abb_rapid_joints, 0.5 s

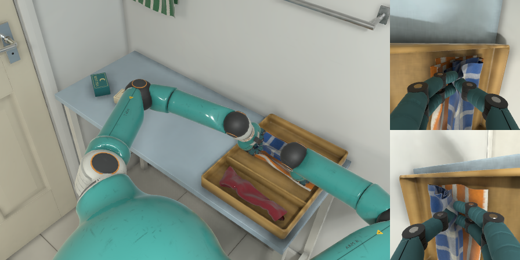R joints 118 53 -83 107 -126 77 88, 626 -66 43, 61 0 -79, -79 0 -61, 0, tips 0 -8 147, 12 5 148, -12 5 148. L joints 108 60 -73 111 -129 79 80, 624 118 44, 61 0 -79, 79 0 61, 0, tips 0 8 147, 12 -4 148, -12 -5 148. Torso joints 313. Base. Camera -214 -327 966, 56 48 -68, 66 -75 1
T_ROB_R: MoveAbsJ [117.9,52.6,-83.0,106.6,-126.3,77.2,87.7], vmax, fine, tool0;
T_ROB_R: g_MoveTo 0.0;
T_ROB_R: Set_thumb [0.0,-8.1,147.1];
T_ROB_R: Set_index [11.5,5.5,147.9];
T_ROB_R: Set_middle [-11.5,5.5,148.5];
T_ROB_L: MoveAbsJ [108.4,60.3,-72.9,111.5,-128.8,78.7,80.3], vmax, fine, tool0;
T_ROB_L: g_MoveTo 0.0;
T_ROB_L: Set_thumb [0.0,7.7,146.9];
T_ROB_L: Set_index [11.5,-3.8,147.7];
T_ROB_L: Set_middle [-11.5,-5.4,148.2];
Set_torso [313.5];
Set_base [0.0,0.0,0.0];

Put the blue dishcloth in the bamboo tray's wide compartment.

T_ROB_R: MoveAbsJ [119.5,52.8,-81.6,105.0,-121.5,78.2,84.5], vmax, fine, tool0;
T_ROB_R: Set_thumb [0.0,8.9,138.1];
T_ROB_R: Set_index [11.5,-7.4,141.8];
T_ROB_R: Set_middle [-11.5,-9.4,141.5];
T_ROB_L: MoveAbsJ [110.1,60.2,-71.5,109.7,-124.1,80.0,78.0], vmax, fine, tool0;
T_ROB_L: Set_thumb [0.0,-8.7,138.3];
T_ROB_L: Set_index [11.5,9.3,141.0];
T_ROB_L: Set_middle [-11.5,9.4,141.4];
Set_base [-0.1,0.3,0.0];
